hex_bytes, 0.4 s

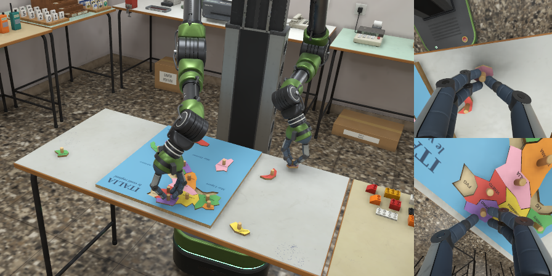R -67 783 1032, 2 100 4, 90 -4 43, 15, tips 0 -17 145, 12 16 147, -12 15 147. L 362 789 1269, 0 100 0, 78 0 -62, 3, tips 0 11 145, 12 -12 147, -12 -7 146. Base. Camera 828, 3 49 87, 100 -6 0

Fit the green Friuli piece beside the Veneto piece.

9F66C975F8087D8802E1680080080080080080080080D80068A6626998157DC7E3FFF800800800800800800800800800800800800
